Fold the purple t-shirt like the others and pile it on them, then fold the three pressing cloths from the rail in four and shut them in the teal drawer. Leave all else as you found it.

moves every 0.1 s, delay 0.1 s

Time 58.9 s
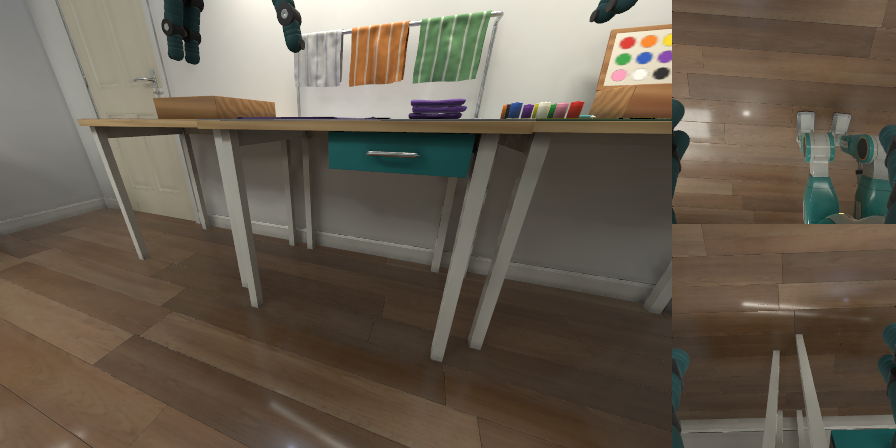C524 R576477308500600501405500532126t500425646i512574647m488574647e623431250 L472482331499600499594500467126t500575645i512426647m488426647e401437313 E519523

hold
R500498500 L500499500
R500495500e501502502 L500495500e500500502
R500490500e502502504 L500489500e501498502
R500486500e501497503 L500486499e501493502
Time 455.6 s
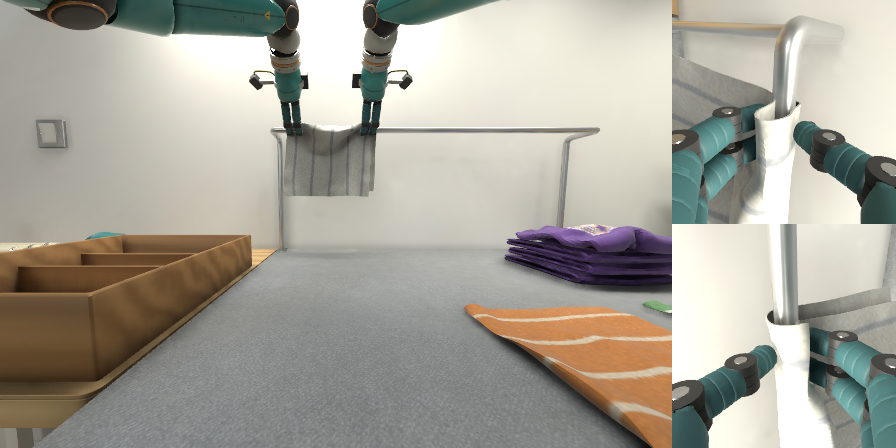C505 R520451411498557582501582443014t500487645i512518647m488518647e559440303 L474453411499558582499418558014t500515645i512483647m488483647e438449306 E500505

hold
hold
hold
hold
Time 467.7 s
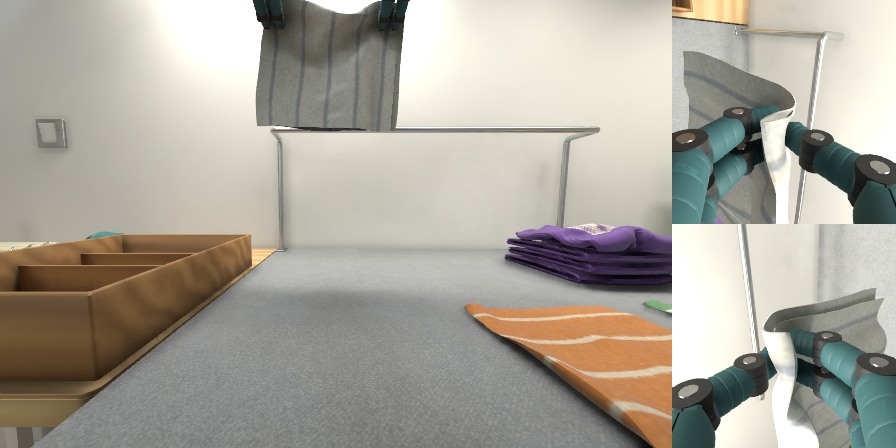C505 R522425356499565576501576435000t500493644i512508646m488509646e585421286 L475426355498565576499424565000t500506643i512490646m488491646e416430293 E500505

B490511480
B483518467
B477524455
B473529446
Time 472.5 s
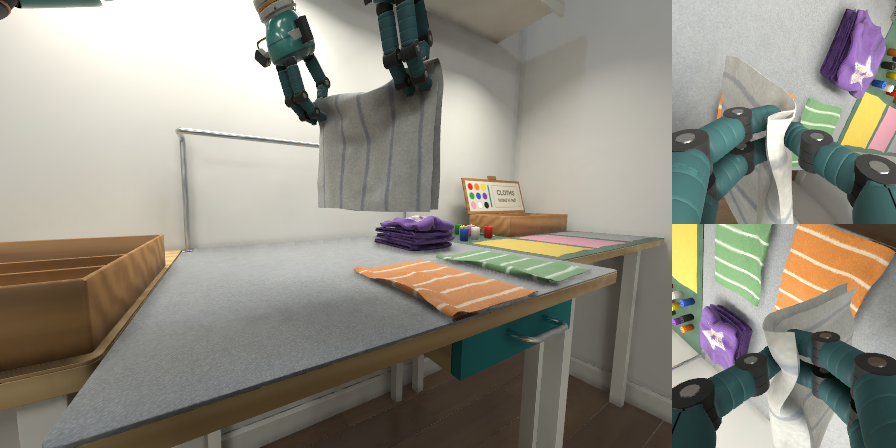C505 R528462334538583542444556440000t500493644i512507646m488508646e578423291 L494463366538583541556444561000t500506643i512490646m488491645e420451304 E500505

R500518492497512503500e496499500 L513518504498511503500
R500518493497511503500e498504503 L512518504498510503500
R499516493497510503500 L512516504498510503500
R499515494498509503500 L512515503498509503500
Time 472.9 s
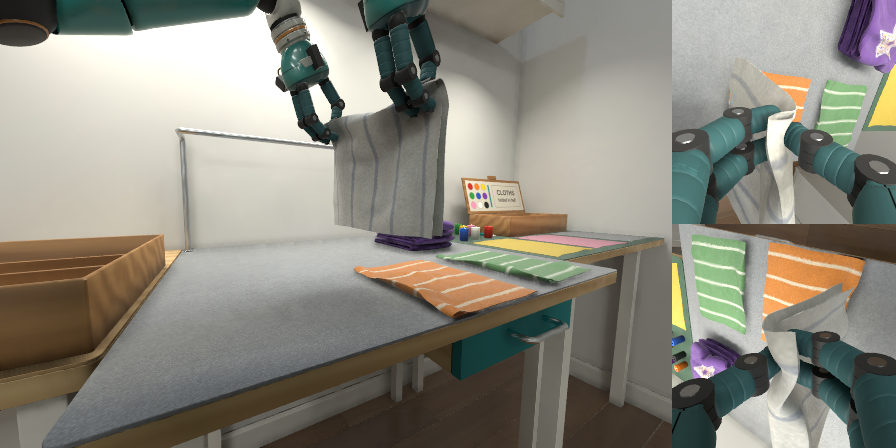C505 R528470331541586531432551448000t500493644i512507646m488508646e576424292 L500471368541586531568449552000t500506643i512490646m488491645e427454306 E500505

R499514495498508503500 L511514502499508502500i500511496
R499514495498508503500 L510514502499508502500
R499513495499508502500 L510513502499508503500
R500512496499507502500 L509511502499507503500t500489495m500510496
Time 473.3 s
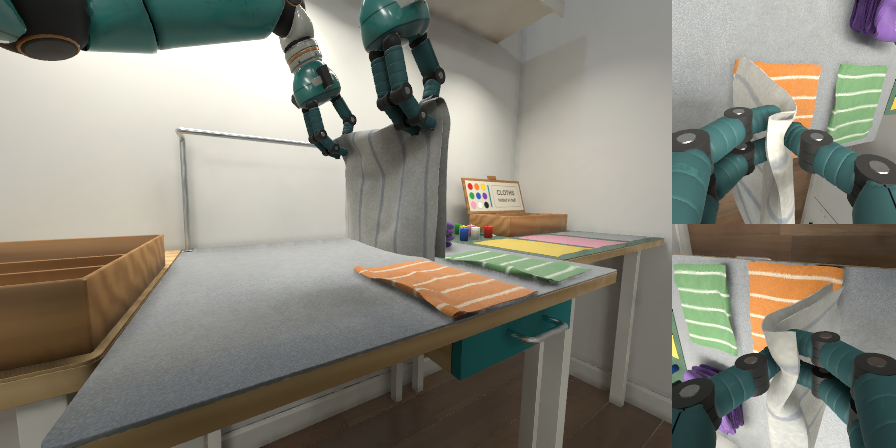C505 R528476328540588523423547456000t500493644i512507646m488508646e576426293 L505478369541588524576453544000t500506643i512490646m488492645e433456307 E500505

R500507497 L506506501499504501500
L502502500
L500500499500500500500i500511495
hold
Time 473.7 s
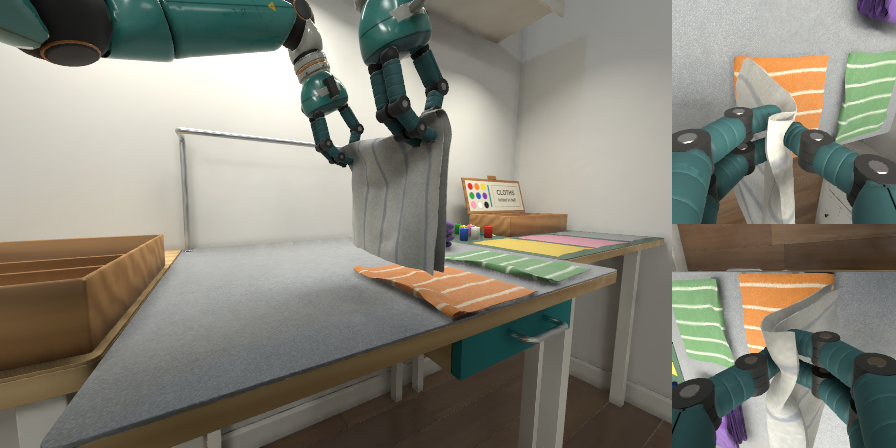C505 R528479327540589521421545459000t500493644i512507646m488508646e576427294 L507480369541589521579454540000t500506643i512490646m488492646e435457308 E500505

hold
R500500501500501500500
hold
hold
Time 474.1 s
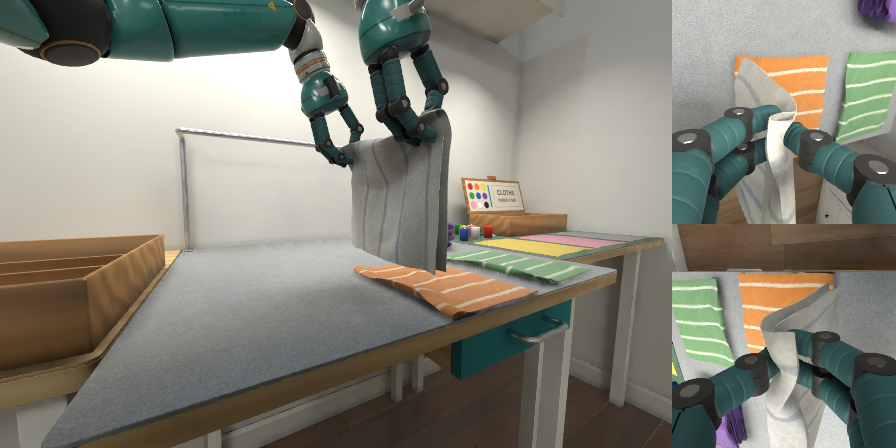C505 R528479327540589520420545460000t500493644i512507646m488508646e576427294 L507480369540589521579455540000t500506643i512490646m488492646e435456308 E500505

hold
hold
hold
hold
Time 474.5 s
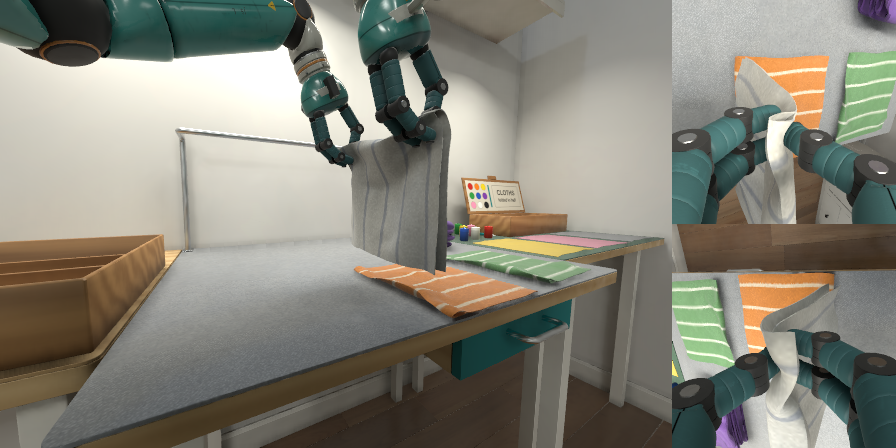C505 R528479327540589520420545460000t500493644i512507646m488508646e576427294 L507480369540589521579454540000t500506643i512490646m488492646e435456308 E500505

R495504497 L495504498
R491508495 L491509496
R488511494 L488511495
R489511494 L488511495
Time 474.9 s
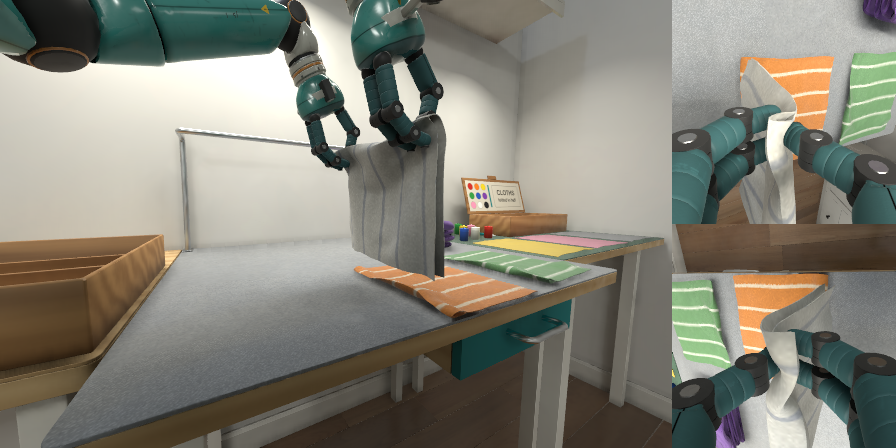C505 R525482326540589520420545460000t500493644i512507646m488508646e574428295 L503483367540589521579454540000t500506643i512490646m488492646e430459307 E500505

R491514495 L491514496
R494516497 L494517497
R494519497e495505504 L494519497
R493520496e493504504 L493519497
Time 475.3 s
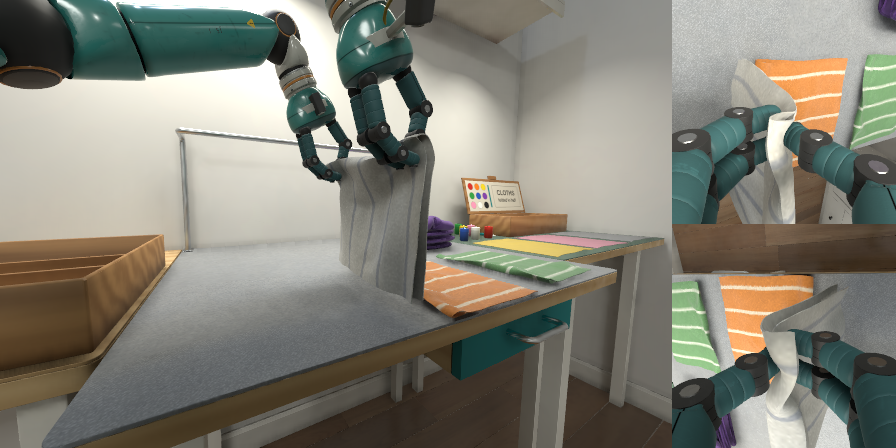C505 R521489324540589520420545460000t500493644i512507646m488508646e571430297 L500490366540589521579454540000t500506643i512490646m488492646e424463307 E500505

R490519495 L489519495500500499500
R486517493501499499500 L486517493
R483516491 L482517491500500499500
R481516490501500499500 L481516491
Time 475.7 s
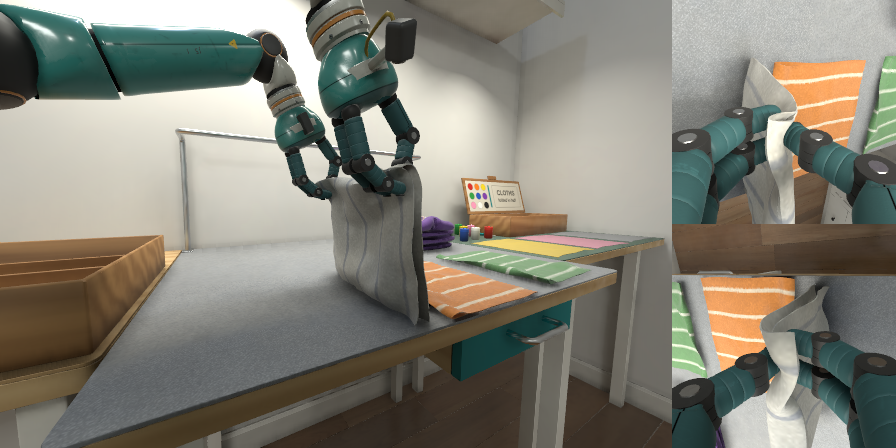C505 R515497321541588521421547460000t500493644i512507646m488508646e565433299 L494498363542588521579453540000t500506643i512490646m488492646e416469305 E500505

R480517490 L480518490501500499500
R480518490500500499500 L480519490501500498500
R480518490500500498500 L480519490
R480519490501500498500 L480519490500501499500
